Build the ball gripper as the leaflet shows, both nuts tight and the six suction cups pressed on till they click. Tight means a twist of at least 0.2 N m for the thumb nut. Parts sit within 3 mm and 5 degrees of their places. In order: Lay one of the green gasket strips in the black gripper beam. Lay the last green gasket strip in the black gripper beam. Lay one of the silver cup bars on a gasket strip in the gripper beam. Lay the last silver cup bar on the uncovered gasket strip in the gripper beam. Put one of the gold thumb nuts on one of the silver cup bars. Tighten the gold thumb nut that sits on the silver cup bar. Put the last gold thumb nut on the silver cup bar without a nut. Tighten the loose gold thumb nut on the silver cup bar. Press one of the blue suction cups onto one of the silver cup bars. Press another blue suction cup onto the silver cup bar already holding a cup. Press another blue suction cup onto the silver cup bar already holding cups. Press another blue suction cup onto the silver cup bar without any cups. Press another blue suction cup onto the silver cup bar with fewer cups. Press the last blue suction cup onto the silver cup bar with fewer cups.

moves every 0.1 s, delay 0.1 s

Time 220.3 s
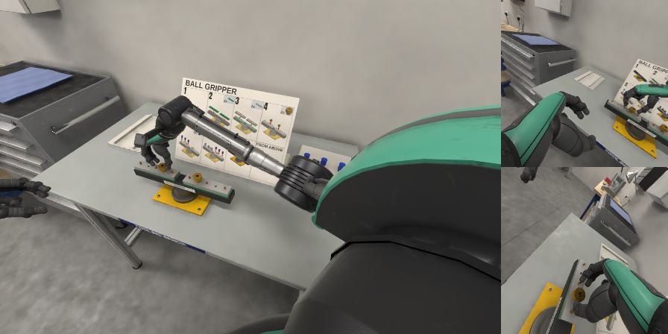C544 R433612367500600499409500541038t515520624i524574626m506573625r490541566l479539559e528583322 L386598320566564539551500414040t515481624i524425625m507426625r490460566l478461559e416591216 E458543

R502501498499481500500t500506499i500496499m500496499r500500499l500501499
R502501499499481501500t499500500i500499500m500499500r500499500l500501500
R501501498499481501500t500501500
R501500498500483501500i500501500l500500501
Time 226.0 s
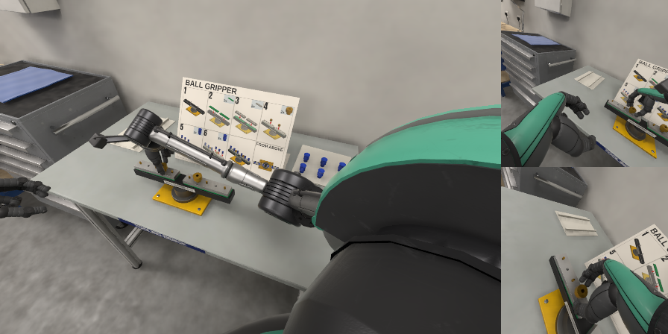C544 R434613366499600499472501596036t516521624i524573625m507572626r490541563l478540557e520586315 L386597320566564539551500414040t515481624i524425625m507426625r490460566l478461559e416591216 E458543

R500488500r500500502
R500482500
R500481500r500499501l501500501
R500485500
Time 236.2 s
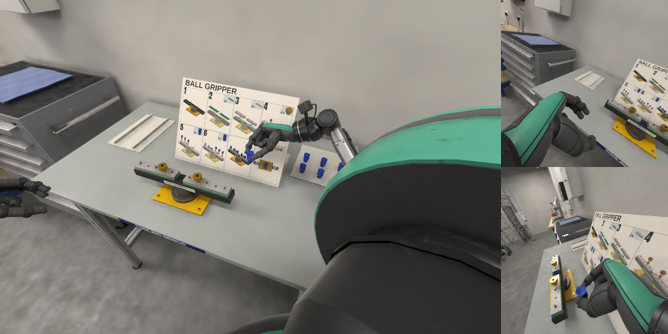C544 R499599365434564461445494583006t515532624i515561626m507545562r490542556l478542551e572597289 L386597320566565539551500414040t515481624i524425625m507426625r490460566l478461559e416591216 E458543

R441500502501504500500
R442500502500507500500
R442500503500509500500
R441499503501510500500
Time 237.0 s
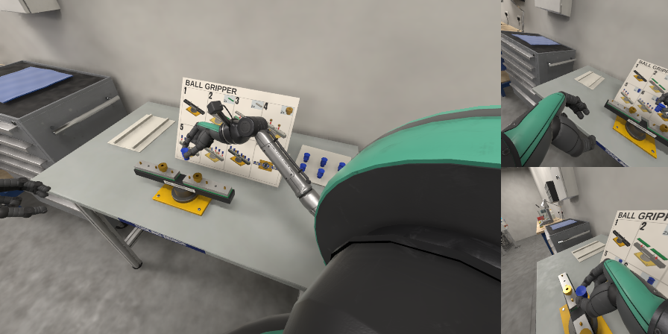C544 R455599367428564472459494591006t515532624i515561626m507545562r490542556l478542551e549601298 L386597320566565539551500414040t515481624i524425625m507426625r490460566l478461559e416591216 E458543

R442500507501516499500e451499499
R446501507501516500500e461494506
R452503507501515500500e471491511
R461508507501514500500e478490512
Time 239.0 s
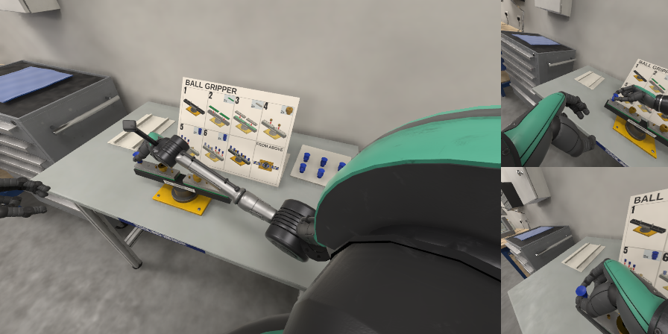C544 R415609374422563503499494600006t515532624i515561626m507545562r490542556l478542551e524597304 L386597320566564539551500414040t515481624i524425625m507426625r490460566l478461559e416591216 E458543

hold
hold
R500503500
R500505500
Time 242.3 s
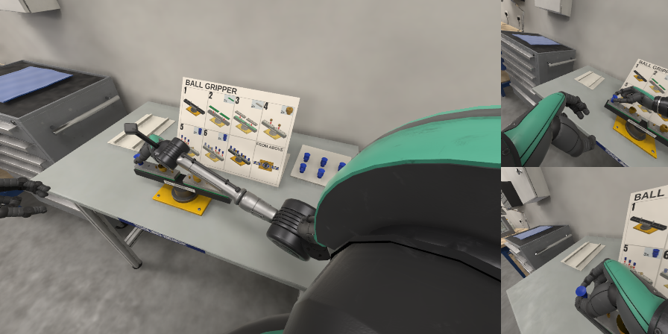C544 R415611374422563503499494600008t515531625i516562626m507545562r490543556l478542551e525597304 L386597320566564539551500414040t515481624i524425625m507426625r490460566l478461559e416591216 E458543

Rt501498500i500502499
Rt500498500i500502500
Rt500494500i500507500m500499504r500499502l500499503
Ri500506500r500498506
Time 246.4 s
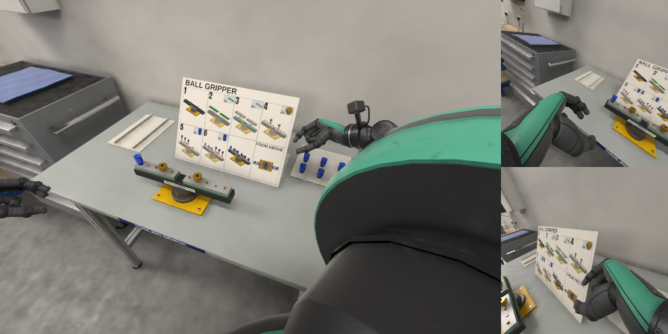C544 R538595372425566501495493600019t515523625i515571625m506543574r490540566l479539560e601576267 L386597320566564539551500414040t515481624i524425625m507426625r490460566l478461559e416591216 E458543

R549523510500506499500
R545530509500507499500
R538535508500507499500
R530537506500507499500e493509499
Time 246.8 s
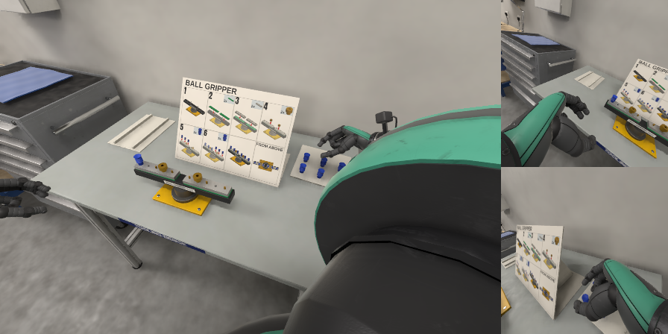C544 R558604376426567507503493600019t515523625i515571625m506543574r490540566l479539560e599579264 L386597320566564539551500414040t515481624i524425625m507426625r490460566l478461559e416591216 E458543

R521537504500506499500e493509500
R514534503500505499500e492510500
R508529501500504499500e492510500
R505523501500503499500e493508500
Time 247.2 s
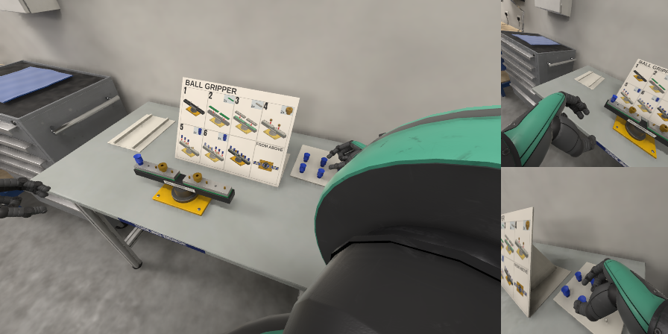C544 R568618379427567513511493599019t515523625i515571625m506543574r490540566l479539560e596583264 L386597320566564539551500414040t515481624i524425625m507426625r490460566l478461559e416591216 E458543

R503516500500502500500e495505500
hold
hold
hold
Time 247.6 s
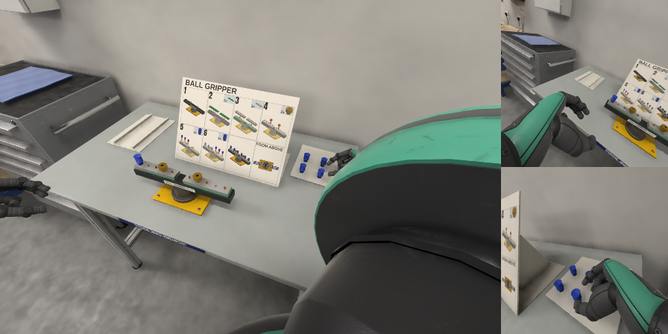C544 R570625379428567515514493599019t515523625i515571625m506543574r490540566l479539560e593586264 L386597320566565539551500414040t515481624i524425625m507426625r490460566l478461559e416591216 E458543

hold
R494506504
R488513508500500499500
R486516508
R489514505
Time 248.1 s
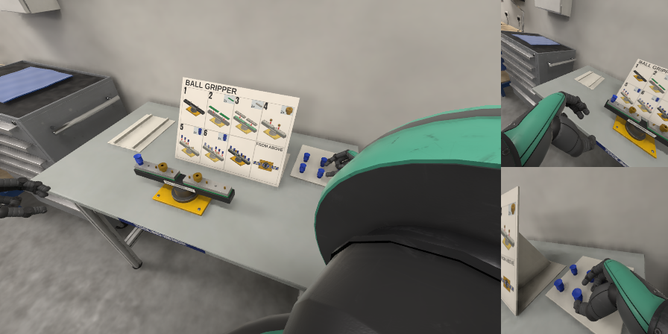C544 R568627381428567516514493599019t515523625i515571625m506543574r490540566l479539560e592587266 L386597320566564539551500414040t515481624i524425625m507426625r490460566l478461559e416591216 E458543

R494509502
hold
R500500499
hold
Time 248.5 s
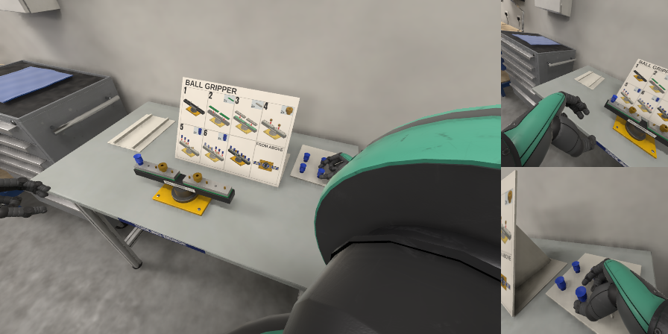C544 R565632382428568516514492599019t515523625i515571625m506543574r490540566l479539560e591588267 L386597320566564539551500414040t515481624i524425625m507426625r490460566l478461559e416591216 E458543

hold
Rt500506500i500495500
hold
Rt500506500i500495500
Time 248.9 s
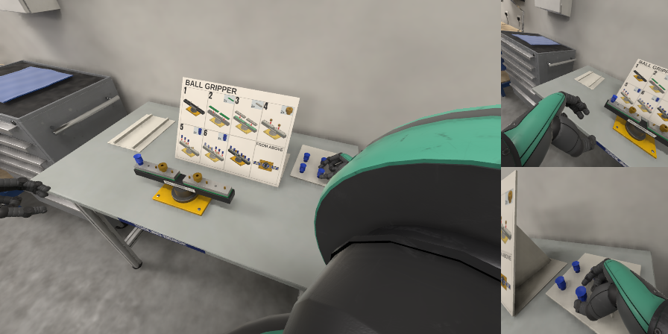C544 R565631382428568516514492599015t515526625i515569626m506543574r490540566l479539560e591588267 L386597320566564539551500414040t515481624i524425625m507426625r490460566l478461559e416591216 E458543

Rt500505500i500495500
Rt500505500i500495500
Rt500505500i500495500
Rt500504499i500496499
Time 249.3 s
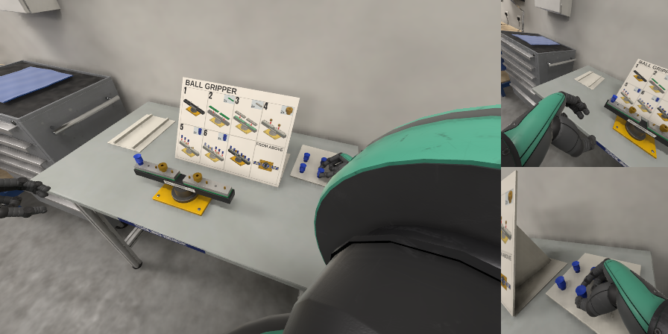C544 R565631382428568516514492599007t515531625i515564626m506543574r490540566l479539560e591588267 L386597320566564539551500414040t515481624i524425625m507426625r490460566l478461559e416591216 E458543

Rt501510496i502490496m500500498r500501498l500501498
Rt501517494i502483494m500500497r500500497l501500497
Rt502518494i503483494m500500497l501500497
Rm500500497r500500497l501500497
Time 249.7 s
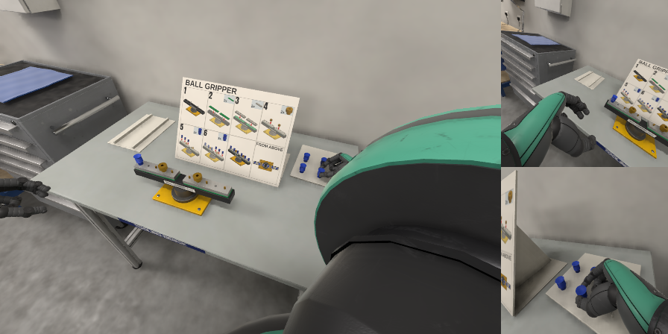C544 R565631382428568516514493599006t515532624i516562625m506543572r490541564l479539558e591588267 L386597320566564539551500414040t515481624i524425625m507426625r490460566l478461559e416591216 E458543

Rm500500497r500500497
Rm500500497r500500497l500500498
Rm500500497r500500497l500500498
hold
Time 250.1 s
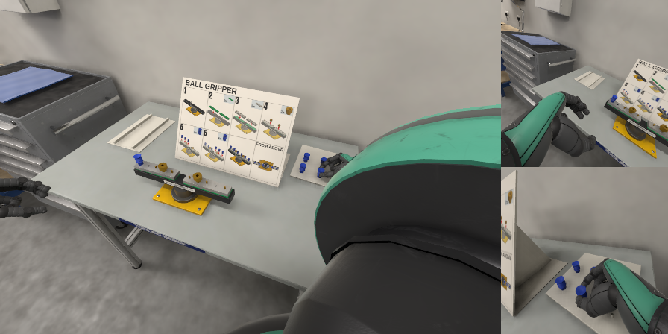C544 R565631382428568516514493599006t515532624i516562625m506544568r491540560l479539554e591588267 L386597320566564539551500414040t515481624i524425625m507426625r490460566l478461559e416591216 E458543

R500498500t502518494m500500497r500501497l500501498
R500488500
R499475500m500500497l500501498
R496462499m500501498r499501499
R491454498
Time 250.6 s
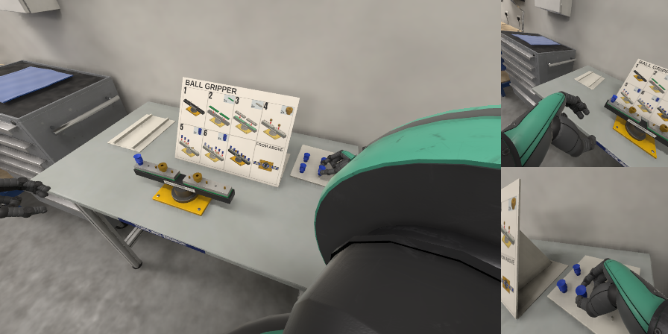C544 R565627382428568516515493599005t515532624i516562625m506544565r491541557l479540552e592587266 L386597320566564539551500414040t515481624i524425625m507426625r490460566l478461559e416591216 E458543

R482452494500501500500e516481491
R472454491m500501499r500501499l500501499e514482490
R462462488e510486491
R455469487e506492495
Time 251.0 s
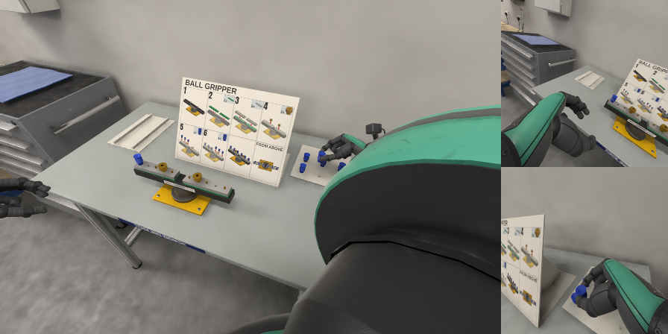C544 R558609379429568516515493599006t515532624i516562625m506545563r490542557l478541551e598580263 L386597320566564539551500414040t515481624i524425625m507426625r490460566l478461559e416591216 E458543

R450479486
R447486486
R445492486
R444497487
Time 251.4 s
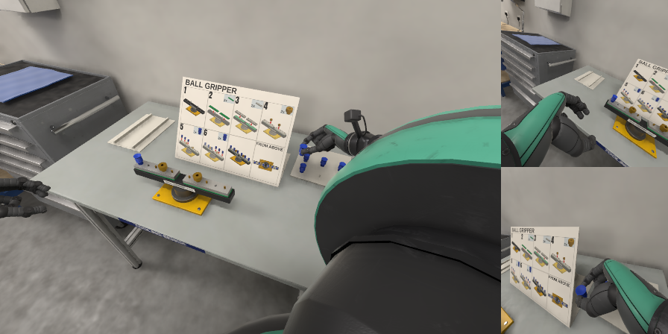C544 R539599373429568516515493599006t515532624i516562625m506545562r490542556l478542550e599578262 L386597320566564539551500414040t515481624i524425625m507426625r490460566l478461559e416591216 E458543

R443499489
R443500490
R442500491
R442500492
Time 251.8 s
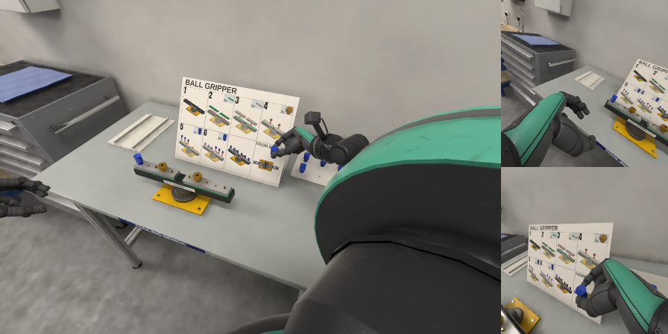C544 R516599368428568516515493599006t515532624i516562625m506545562r490542556l478542550e592587266 L386597320566565539551500414040t515481624i524425625m507426625r490460566l478461559e416591216 E458543

R442499494
R443499495
R443499496e464518525
R442500497t503518494r500501500
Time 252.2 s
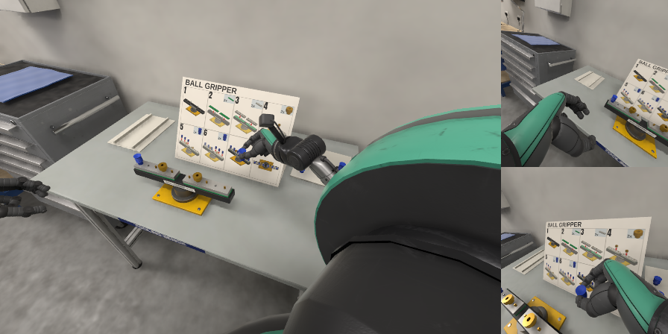C544 R493598366428568517516493598006t515532624i516562625m506545562r490542556l478542550e579597274 L386597320566565539551500414040t515481624i524425625m507426625r490460566l478461559e416591216 E458543

R442500498
R442500499
R442499501
R443499502
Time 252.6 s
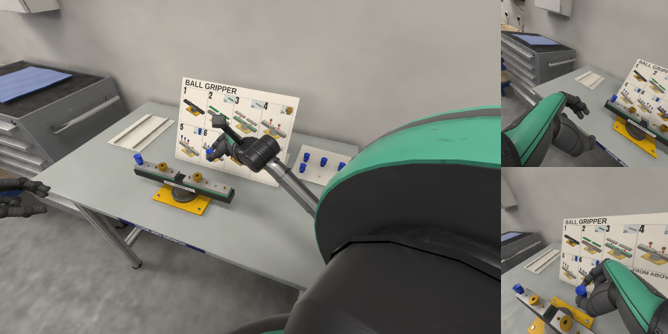C544 R470599365428568517516493598006t515532624i516562625m506545562r490543556l478542550e562603283 L386597320566565539551500414040t515481624i524425625m507426625r490460566l478461559e416591216 E458543

R443499504e452502519
R445500505e454498517
R449503506e457496514
R454506505e466493515
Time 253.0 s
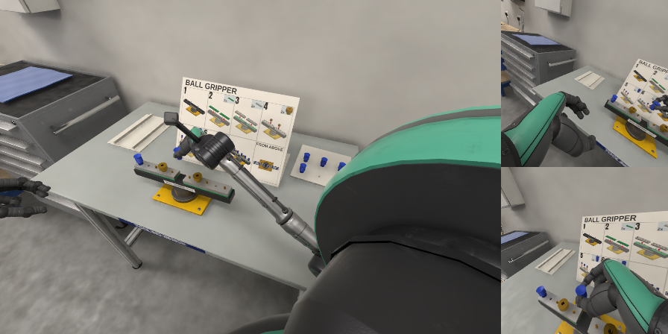C544 R448599367428568517516493598006t515532624i516562625m506545562r490543556l478542550e543605291 L386597320566565539551500414040t515481624i524425625m507426625r490460566l478461559e416591216 E458543

R463511505e478492517
R472515505e485494512
R483518504e490497504
R490516502e496498503
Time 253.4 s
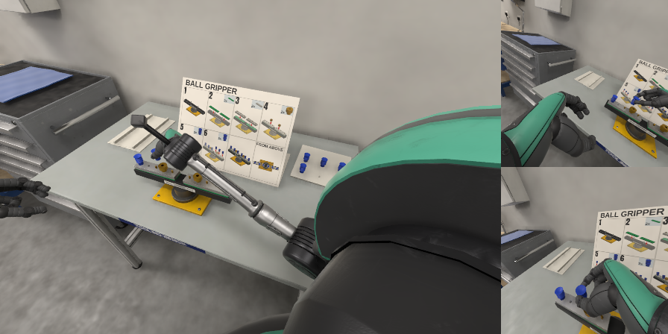C544 R432602369428568517516493598006t516532624i516562625m506545562r490543556l478542550e532602296 L386597320566565539551500414040t515481624i524425625m507426625r490460566l478461559e416591216 E458543

R496510500e501498504
hold
hold
hold
